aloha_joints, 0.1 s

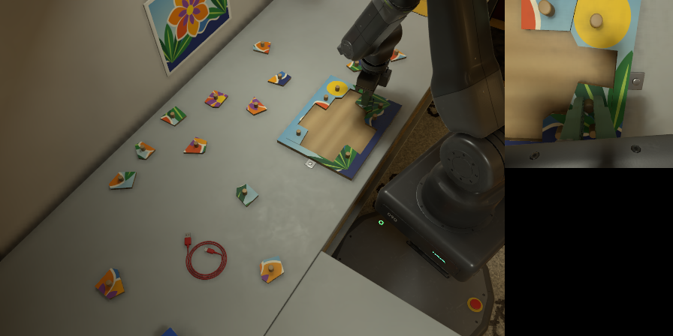R joints 98 43 111 1 26 -31, -54 -356 32, 1 0 -100, -93 -38 -1, 11. Torso joints 468. Base. Camera 653 114 937, -30 -47 -83, -77 63 -8
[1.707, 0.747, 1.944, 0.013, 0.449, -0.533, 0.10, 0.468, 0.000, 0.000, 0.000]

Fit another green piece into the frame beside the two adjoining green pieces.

[1.710, 0.756, 1.946, 0.013, 0.436, -0.536, 0.00, 0.468, 0.000, 0.000, 0.000]
